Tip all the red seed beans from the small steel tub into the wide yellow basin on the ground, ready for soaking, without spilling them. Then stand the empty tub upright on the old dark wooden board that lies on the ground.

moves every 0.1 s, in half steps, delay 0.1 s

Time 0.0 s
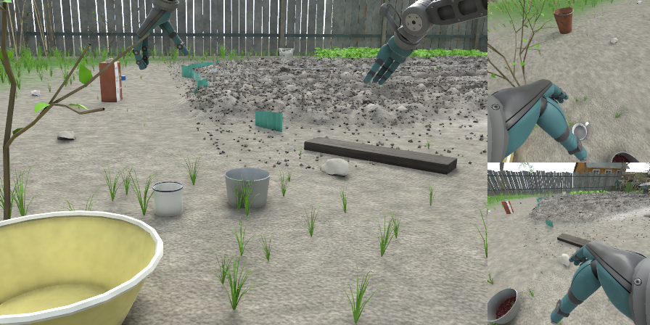C515 R582531572449584520538502592096t515488623i521606624m504606625r487607622e646467467 L445519573530591529595474483096t515512623i521394624m504394625r487393622e456466463

hold
R500506500 L500506500
R500520500e500518500 L500520500e500518500
R500536500e500536500 L500536500e500536500
R500546500e500546500 L500546500e500546500
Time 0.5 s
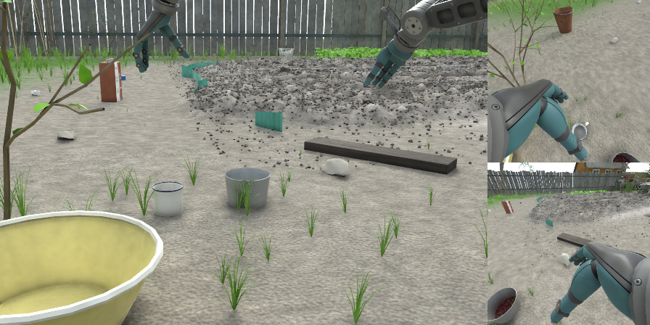C515 R582536572449584520538502592096t515488623i521606624m504606625r487607622e646470467 L445523573530591529595474483096t515512623i521394624m504394625r487393622e456469463

R500544500e500544500 L500544500e500544500
R500536500e502542499 L500536500e499542498
R500518500e502526499 L500518500e499526498
hold
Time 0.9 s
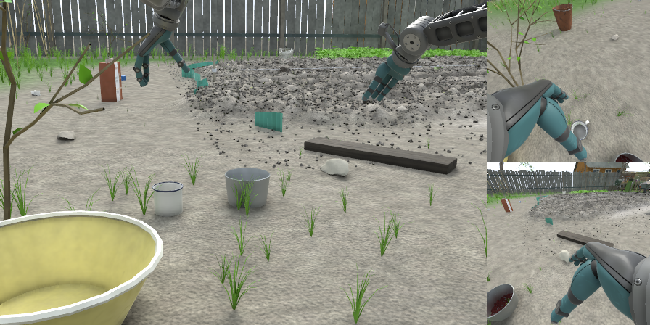C515 R582543572449584520538502592096t515488623i521606624m504606625r487607622e646479467 L445530573530591529595474483096t515512623i521394624m504394625r487393622e456478463

L500500500
hold
hold
hold
B502500496
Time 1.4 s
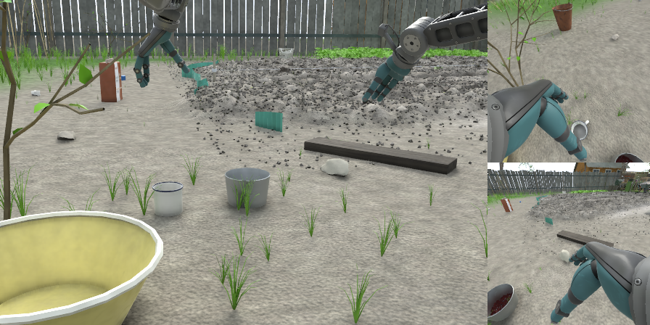C515 R582543572449584520538502592096t515488623i521606624m504606625r487607622e646478467 L445530573530591529595474483096t515512623i521394624m504394625r487393622e456477463

B506500485
B512500471
B519500458
B524501447
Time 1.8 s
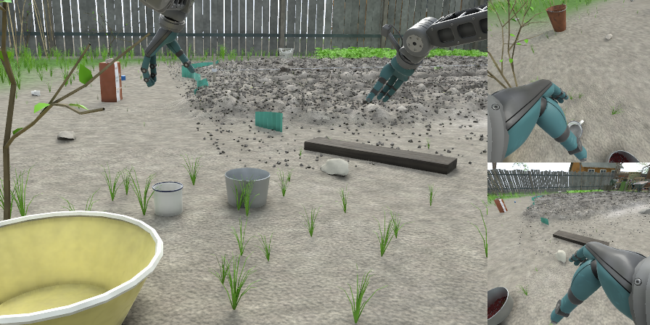C515 R588543574450584523545502589096t515488623i521606624m504606625r487607622e644478465 L451531585532591526593474476096t515512623i521394624m504394625r487393622e454477475

B528503437
B531504430
B534505426
B534507424
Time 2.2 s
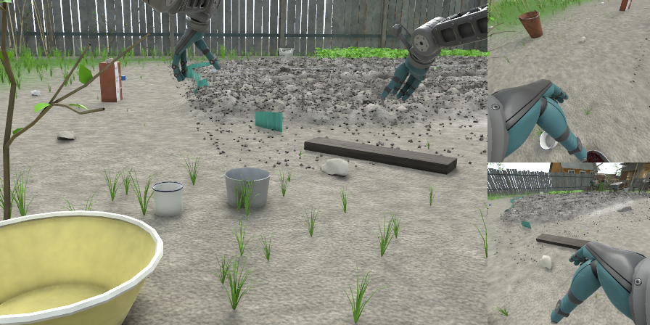C515 R603543580456584533562502579096t515488623i521606624m504606625r487607622e635478462 L470530618537591519587474458096t515512623i521394624m504394625r487393622e452477510

B533510425
B530511428
B527511434
B523511442
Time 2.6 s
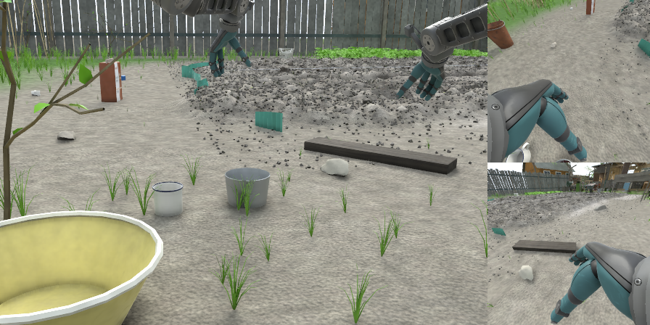C515 R616543583464584542577502563096t515488623i521606624m504606625r487607622e623478460 L495530649540591511576474440096t515512623i521394624m504394625r487393622e454477546

B518510453
B513507465
B508504479
hold
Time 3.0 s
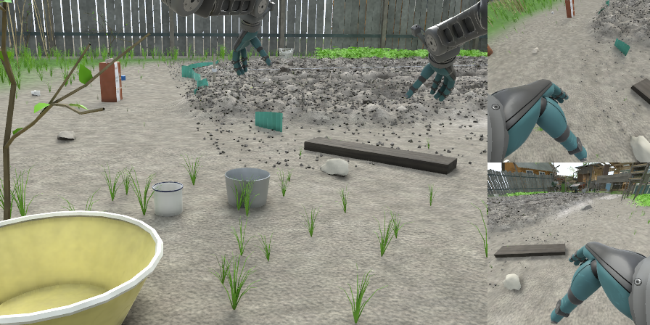C515 R623543583469584545584502554096t515488623i521606624m504606625r487607622e615478460 L510530662541591506569474432096t515512623i521394624m504394625r487393622e457477564

hold
L497502492t500499500i500501500m500501500r500501500 B500500500
L498508482502506503500t500489501i500512501m500512500r500512500
L496516473503514508500t500488501i500514501r500512500
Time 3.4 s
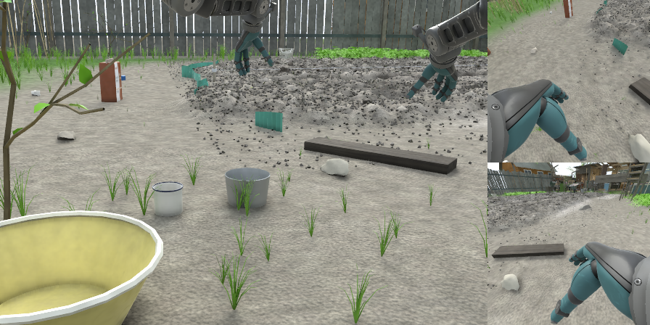C515 R623543582469584545584502554096t515488623i521606624m504606625r487607622e615478460 L510531660540591506567475431095t515508624i521399625m504398625r488397622e456477563

L494528456505520511500t500486501i500513500m500512500r500512500
L491536441507524514500t500487500i500512500m500512500r500512500
L489544427509530516500t500488500i500512500m500512500r500512500
L490546425507532517500t500495500i500505500m500511500r500510500e463470457
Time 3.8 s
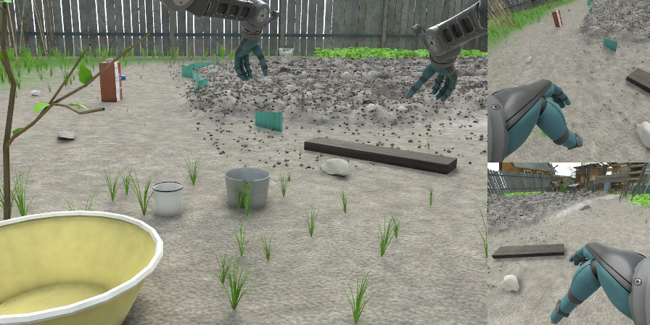C515 R623543582469584545584502554096t515488623i521606624m504606625r487607622e615478460 L508538648532595504556485419060t515491624i521417625m504415625r488414622e451473555

L490546425507532517500t500496500i500504500m500505500r500505500e466468460
L489546427510532518500t499500500i500501500m500500499r500503500e473472460
L488548426510532518500t500492500i500506500m500501500
L488550423508532519500t500497500i500501500
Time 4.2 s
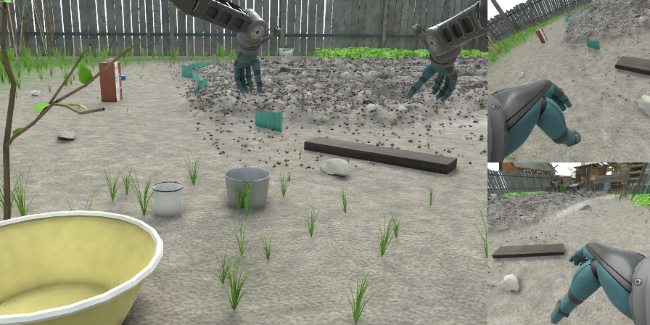C515 R623543583469584545584502554096t515488623i521606624m504606625r487607622e615479460 L505548632520598504536496407052t515487625i521421625m504419625r488420622e445467546

L490552425507532517500t501493499i500504499m500503500
L491552426509532516500t500501500i500498500m500501500
L489552427510532518500t500502500e498486465
L489554427508532519500
